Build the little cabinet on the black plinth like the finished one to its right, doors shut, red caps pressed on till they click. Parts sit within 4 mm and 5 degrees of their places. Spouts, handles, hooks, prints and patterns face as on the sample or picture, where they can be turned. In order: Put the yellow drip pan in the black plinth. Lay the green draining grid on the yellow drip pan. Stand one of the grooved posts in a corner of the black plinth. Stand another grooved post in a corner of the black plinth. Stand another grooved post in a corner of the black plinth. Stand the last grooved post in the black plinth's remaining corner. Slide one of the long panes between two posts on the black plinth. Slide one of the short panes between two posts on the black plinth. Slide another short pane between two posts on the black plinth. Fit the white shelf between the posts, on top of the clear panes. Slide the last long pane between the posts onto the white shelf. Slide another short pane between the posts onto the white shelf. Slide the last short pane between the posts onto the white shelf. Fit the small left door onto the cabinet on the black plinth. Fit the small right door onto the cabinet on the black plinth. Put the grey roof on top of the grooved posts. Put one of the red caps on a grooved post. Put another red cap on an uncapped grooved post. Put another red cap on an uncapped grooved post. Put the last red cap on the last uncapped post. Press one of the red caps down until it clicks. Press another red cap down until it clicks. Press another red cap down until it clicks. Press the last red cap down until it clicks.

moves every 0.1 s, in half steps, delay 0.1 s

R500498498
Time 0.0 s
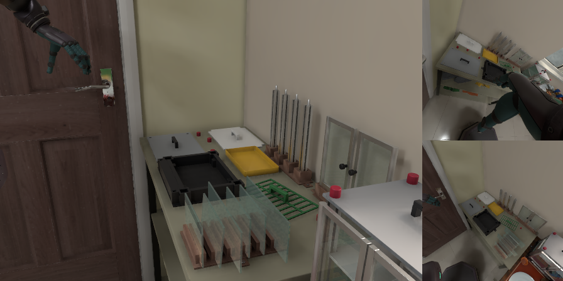C521 R391548528500600500600500498096t515488623i521606624m504606625r487607622l472604602e361473439

hold
Ri501500500r500489501l500498501
Ri502500500m501500500r500458494l502476507
Rm502500500r502437467l506446496
Rm502500500r503451448l507440468
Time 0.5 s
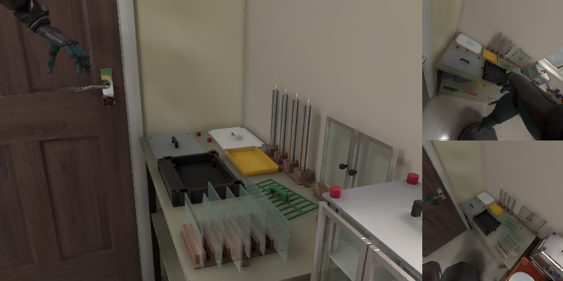C521 R391547528500600500600500498096t515488623i523605624m505606625r487575619l473587608e361473439

Ri501500500l505464455
Rl501490466
Rl500501485
Rt500501500i500499500m500499500r500501495
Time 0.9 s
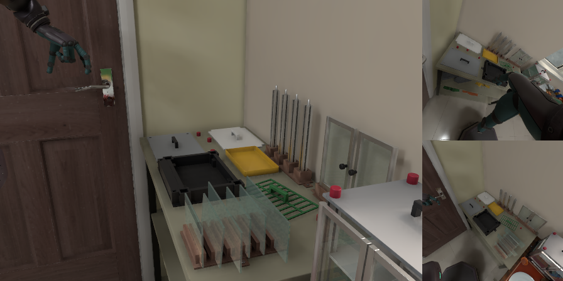C521 R391547528500600500600500498096t515488623i524605624m506606625r490539571l479538564e361473439

R507500491t500512501i500485501m500488500l500501497
R517500484i500485501
R539500466500504500500t500514501i500488500m500488500
R563498448500510498500t500512500i500489500m500488500
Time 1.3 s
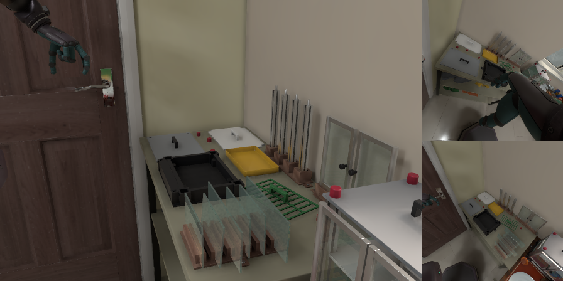C521 R393548527500600500600500498079t515499624i524591625m506595625r490540566l478539560e361472439

R588498429500518498500t500513500i500488500m500488500
R604498416500528496500t500512500i500488500m500488500
R616500409500536496500t500511500i500488500m500488500
R617500404499540494500t500510500i500488500m500488500
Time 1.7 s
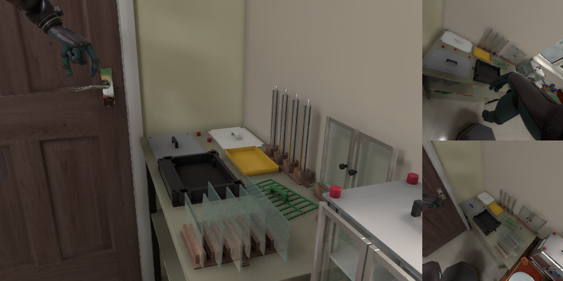C521 R406547516501600500599499488049t515514625i524577625m506580625r490540566l478539559e364469434

R619498404499542494500t500509500i500489500m500488500
R619498404497542494500t500510500i500494500m500495500
R621498404497542494500t500503500i500497500m500494500
R621500404497542494500t500504500
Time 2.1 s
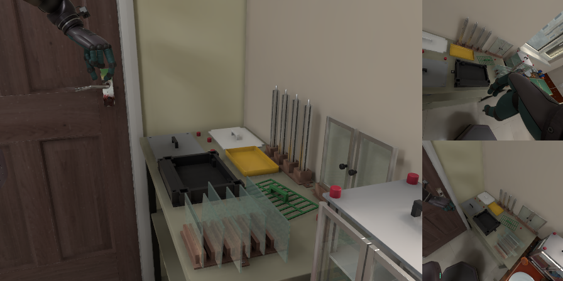C521 R425547502504600499594496466025t515526625i524565626m506568626r490540566l478539559e367468430

R621500402497542494500t500503499i500498499m500498499
R619500402497542494500t501510497i499495498m500496498r500500498l501500498
R619498402495542494500t500503499i500499499m500498499r500500499l501500500
R619498404495542494500t500506499i500498500m500496499r500500498l500500499
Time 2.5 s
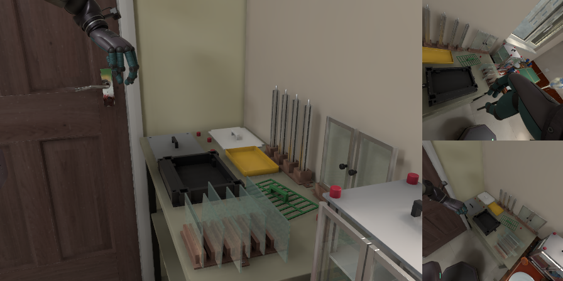C521 R445548487506600496584493446014t516533623i523561624m506563624r490540565l479539558e372468430

R619500404495542494500t500509498i500496500m500495499r500500497l500500497
R619500404495542494500i499495499l501500497
R619500404495544494500t499493502i500504501m500504502r500500502l500500502
R619498404495542494500r500500502l500500502
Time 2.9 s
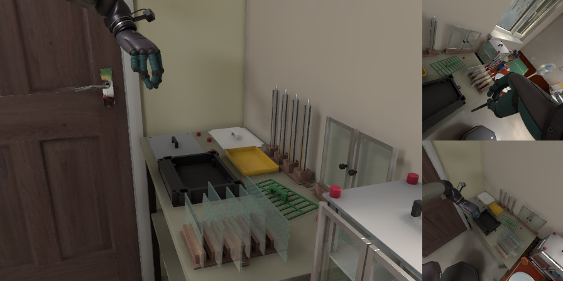C521 R464548472507599492569489428002t516540621i523557624m506558623r490540562l479539556e378471434

R619498404495542494500r500500502
R619498404496542496500t500497501r500500502l500500501
R616498409496536496500
R608498413496530498500
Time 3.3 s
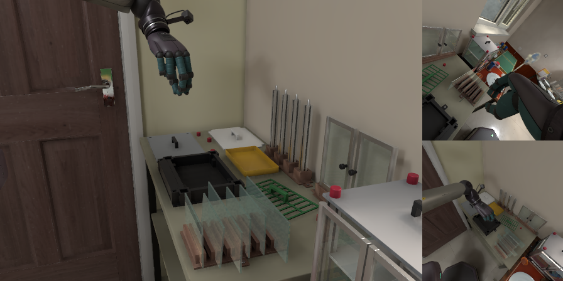C521 R484548457507599488550486414019t515530624i523563625m506564625r490540566l479539559e390477439

R587498427498520498500
R565498444
R539498464
R518498480
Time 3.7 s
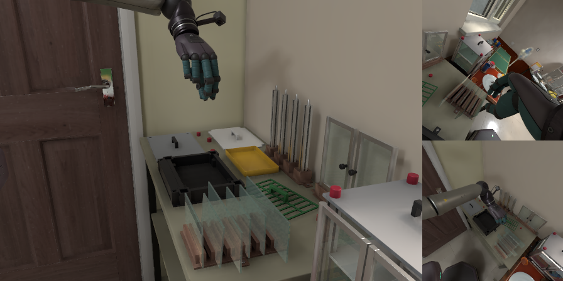C521 R498548447506599486540485410019t515530625i523563625m506564625r490540566l478539559e401483441

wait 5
R498498496
R496496496
hold
hold
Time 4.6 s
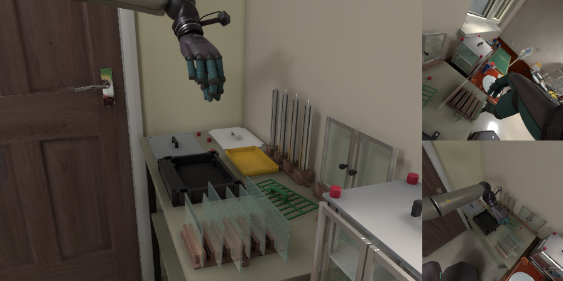C521 R500548445506599486540485409019t515530625i523563625m506564625r490540566l478539559e403484440

hold
hold
R498494498
R498484498e500488504
R498468496e500472504
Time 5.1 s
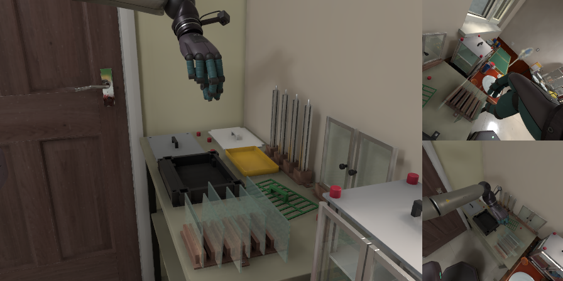C521 R499547445506599486540485409019t515530625i523563625m506564625r490540566l478539559e403484440

R498452496e500456502
R498438498e500448500
R498434498e502444500
R498432498e502442500
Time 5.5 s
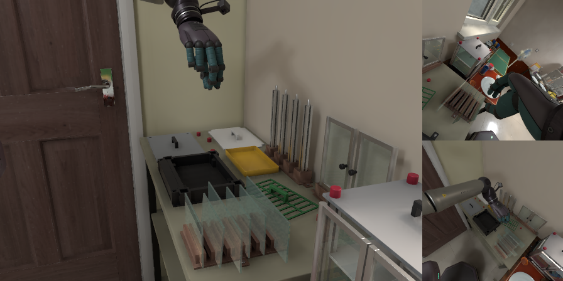C521 R499540445506599486540485409019t515530625i523563625m506564625r490540566l478539559e403478441

R498438498e502442502
R498438498e500442502
R498440498e500442502
R496440498e500442502
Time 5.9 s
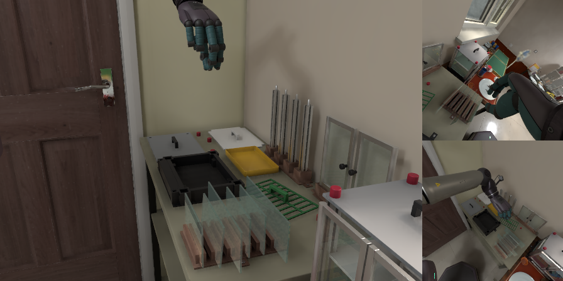C521 R500530445506599486540485409019t515530625i523563625m506564625r490540566l478539559e403469440

R496440498e502442500
R498440496e502444500
R498440496e502446500
R498446496e502448502
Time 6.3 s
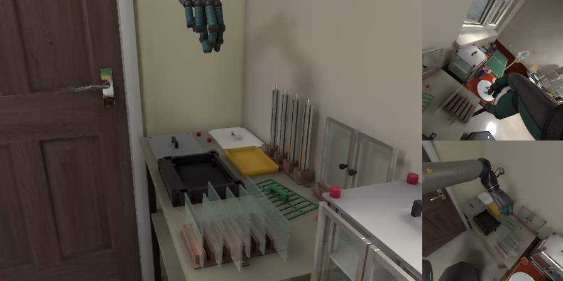C521 R499520445506599486540485410019t515530625i523563625m506564625r490540566l478539559e403459440

R498456498e502450504
R498470498e502462504
hold
hold
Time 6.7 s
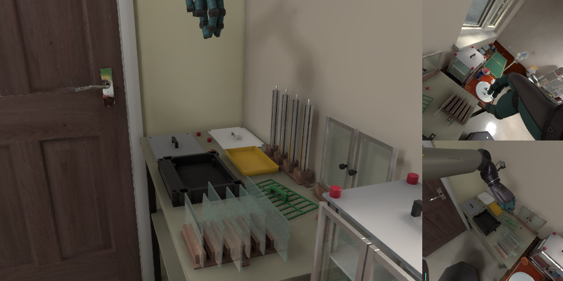C521 R500514445506599486540485410019t515530625i523563625m506564625r490540566l478539559e403451441

hold
hold
B501501501
B504506504
B510515511
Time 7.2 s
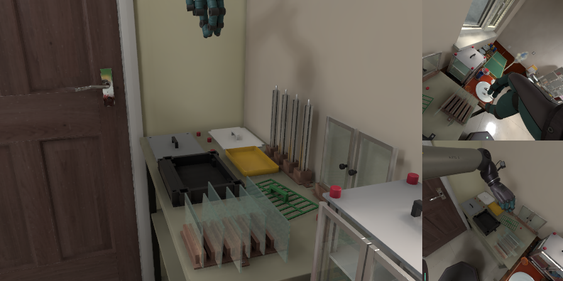C521 R500514445506599486540485410019t515530625i523563625m506564625r490540566l478539559e403450441

B518526518
B524536525
B529544530
B532550534
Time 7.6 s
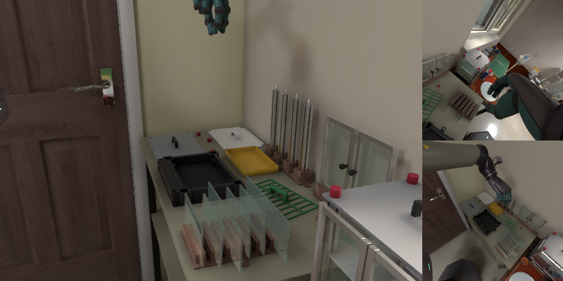C521 R503513461507599486544485411019t515530625i523563625m506564625r490540566l478539559e407450453

R496498498 B535555537
B537557539
B537558540
B536556539
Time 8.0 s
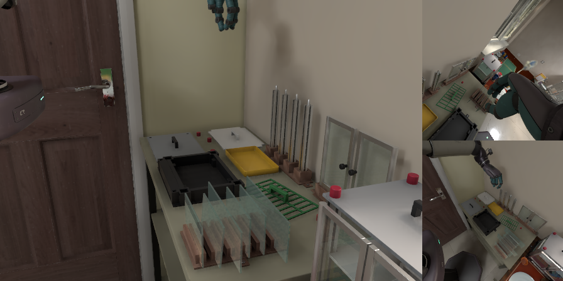C521 R510514499508599487553485417019t515530625i523563625m506564625r490540566l478539559e415450481

B534553537
B531548533
B527542529
B522533523
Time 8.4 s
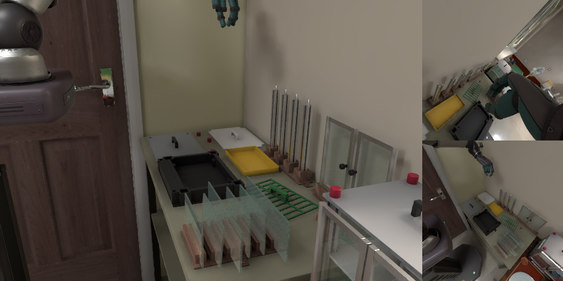C521 R512514539509599488562485423019t515530625i523563625m506564625r490540566l478539559e420450509

B516524517
B509514510
hold
hold
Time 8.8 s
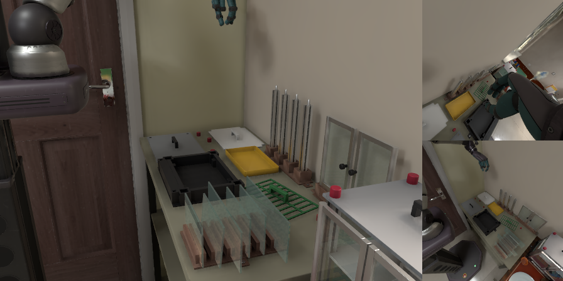C521 R512514558510599488566484426019t515530625i523563625m506564625r490540566l478539559e421450524

hold
hold
hold
hold
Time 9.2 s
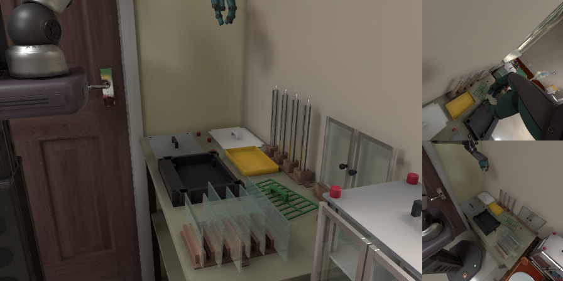C521 R512514557510599488566485426019t515530625i523563625m506564625r490540566l478539559e421450524

hold
hold
R502512496
R508530495
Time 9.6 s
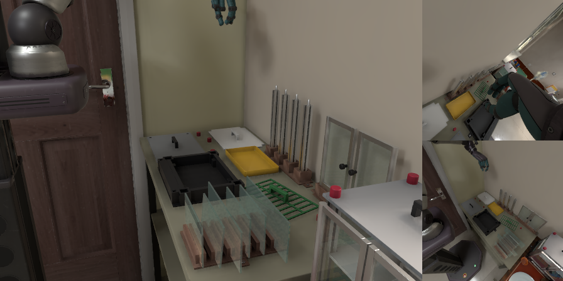C521 R512514558510599488566485426019t515530625i523563625m506564625r490540566l478539559e421450524

R515564493500502500500
R525594490
R531622487500504500500
R533638487500506500500
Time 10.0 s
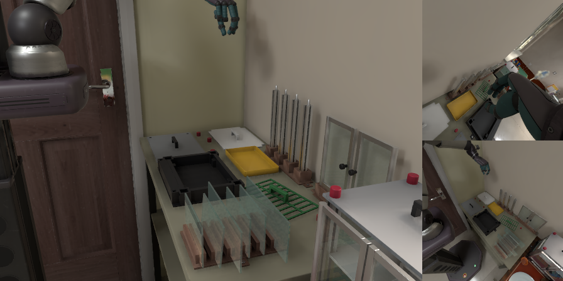C521 R515524557510599488565485426019t515530625i523563625m506564625r490540566l478539559e423453526

R533646487500506498500
R531650489500506498500
R529650487500506498500
R525652490500506498500
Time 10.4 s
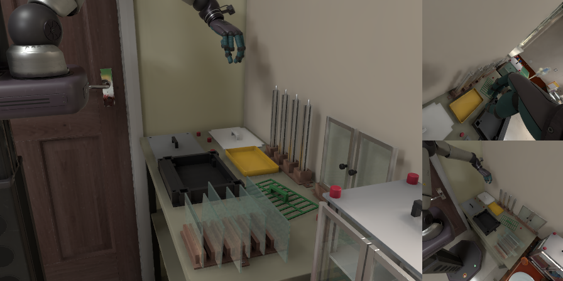C521 R520547556510599487563484424019t515530625i523563625m506564625r490540566l478539559e429463533

R521652490500506498500
R519652490500506498500
R517652490500506500500
R513654493500506500500
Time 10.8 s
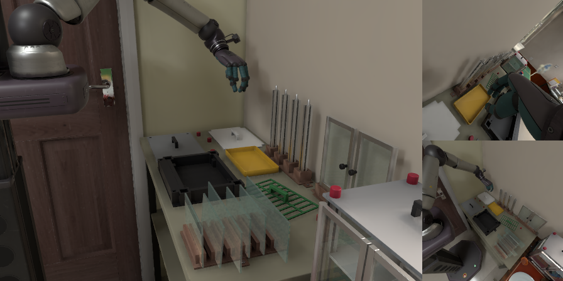C521 R524572555510599486560483422019t515530625i523563625m506564625r490540566l478539559e435477539

R510654495500506500500
R508654495500506498500
R504648498
R502636496502504498500
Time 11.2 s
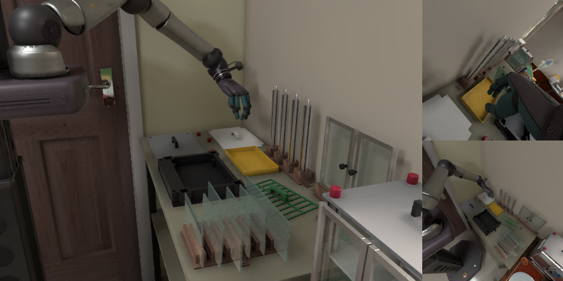C521 R526596554510598485557482420019t515530625i523563625m506564625r490540566l478539559e442496543

R500608496
R500576496502502500500
R498542498
hold
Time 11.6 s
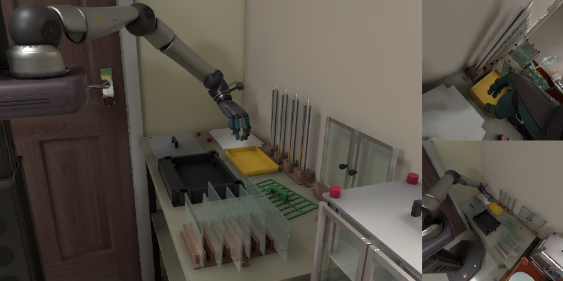C521 R526613554510598486556483419019t515530625i523563625m506564625r490540566l478539559e445512543

hold
hold
hold
R495514494
R493528493
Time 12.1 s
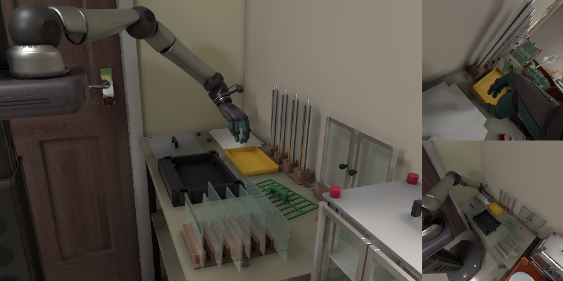C521 R526615554510599486556483419019t515530625i523563625m506564625r490540566l478539559e445514543

R493542493
R495544494
R496532496
hold
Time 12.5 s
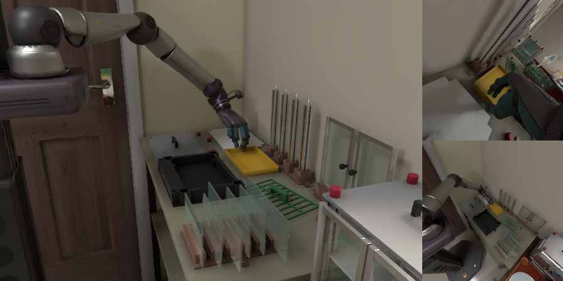C521 R525621554510599486556483419019t515530625i523563625m506564625r490540566l478539559e446518543

R498504498
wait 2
Rt501501500i498495500m498493500
Rt501503500i498489496m498489495
Rt503520495i498489496m499489495
